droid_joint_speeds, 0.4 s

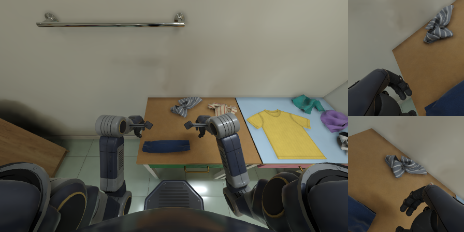R joints 31 10 -50 128 -1 -104 20, 379 -128 924, -10 4 -99, 99 1 -10, 27, tips 15 26 124, 24 68 125, 6 68 125, -10 40 66, -22 39 59. L joints 0 5 -5 130 -1 -103 6, 379 168 923, -10 -4 -99, -99 0 10, 27, tips 15 -26 125, 24 -68 126, 6 -68 125, -10 -40 66, -22 -39 59. Torso joints 596. Base. Head 0 54. Camera 105 0 1447, 58 0 -81, 0 -100 0

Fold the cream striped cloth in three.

[0.02, -0.02, 0.01, 0.01, 0.01, 0.01, -0.03, 0.72, 0.000, 0.000, 0.000, 0.000, 0.000, 0.000, 0.000, 0.000, 0.000, 0.000, 0.000, 0.000, 0.000, 0.000, 0.000, -0.02, 0.01, -0.02, 0.00, -0.02, -0.01, 0.02, 0.72, 0.000, 0.000, 0.000, 0.000, 0.000, 0.000, 0.000, 0.000, 0.000, 0.000, 0.000, 0.000, 0.000, 0.000, 0.000, 0.000, 0.000, -0.033, 0.000, 0.00, 0.00]
